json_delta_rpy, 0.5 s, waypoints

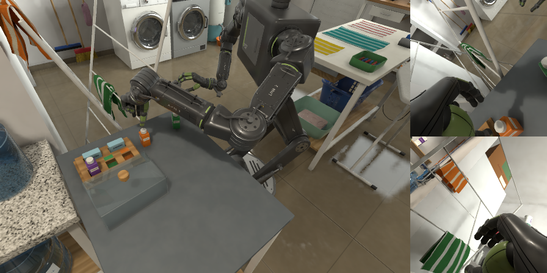R 336 -259 818, 91 -1 -42, 42 -1 91, 45, tips 15 17 125, 21 77 125, 4 77 125, -12 77 122, -28 79 110. L 545 166 966, 14 5 -99, -30 95 1, 46, tips 15 -16 124, 24 -77 125, 7 -77 125, -10 -40 66, -21 -39 59. Base. Camera 471 817 1495, -19 -69 -70, -98 20 6

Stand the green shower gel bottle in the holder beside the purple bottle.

{"right": {"position": {"x": 0.1, "y": -0.1, "z": 0.0}, "rotation": {"roll": 0.0, "pitch": -0.1, "yaw": 0.0}, "thumb": {"thumb_x": 0.1, "thumb_y": 0.1, "thumb_z": 0.0}, "index": {"index_x": 0.0, "index_y": -0.1, "index_z": 0.0}, "middle": {"middle_x": 0.0, "middle_y": 0.6, "middle_z": 0.1}, "ring": {"ring_x": 0.0, "ring_y": 0.2, "ring_z": 0.0}, "little": {"little_x": 0.1, "little_y": 0.0, "little_z": 0.0}}, "left": {"position": {"x": -135.2, "y": -66.5, "z": -20.5}, "rotation": {"roll": 0.5, "pitch": -1.4, "yaw": -14.0}, "thumb": {"thumb_x": 0.0, "thumb_y": -1.3, "thumb_z": 0.0}, "index": {"index_x": 0.0, "index_y": -0.1, "index_z": 0.0}, "middle": {"middle_x": 0.0, "middle_y": 1.0, "middle_z": 0.0}, "ring": {"ring_x": 0.0, "ring_y": 0.1, "ring_z": 0.4}, "little": {"little_x": 0.4, "little_y": 0.3, "little_z": -0.7}}, "base": {"forward": -0.1, "left": 0.1, "turn_left": 0.0}}
